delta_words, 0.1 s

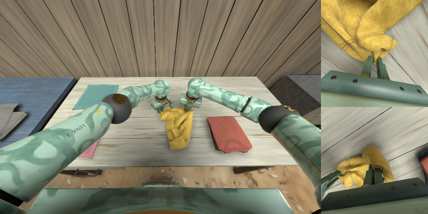R 164 538 404, -1 99 14, 97 4 -25, 4. L -1 586 425, -2 100 2, -82 -1 -57, 15. Base. Head 0 52. Camera 1381, 0 79 61, 100 0 0

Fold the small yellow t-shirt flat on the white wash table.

R away 1 tipaway 0 close 4 L right 1 down 6 near 4 tipaway 0 close 7 B500500500
